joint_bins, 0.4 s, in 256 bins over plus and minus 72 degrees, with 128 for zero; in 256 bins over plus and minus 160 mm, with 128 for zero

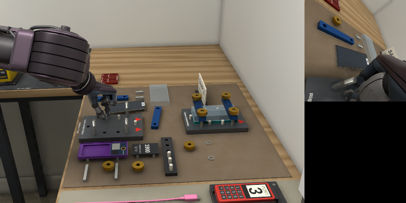R joints 93 52 -124 133 23 -60 76, 426 -127 32, 12 -14 -98, 88 47 4, 0, tips 13 30 104, 14 46 106, 6 38 53, -9 35 47, -18 35 43. Torso joints 616. Base. Camera 190 -968 537, 36 80 -48, 91 -42 -2

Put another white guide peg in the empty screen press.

128 128 128 128 128 128 128 20 126 117 130 126 140 131 128 128 128 128 127 128 128 128 128 128 128 128 128
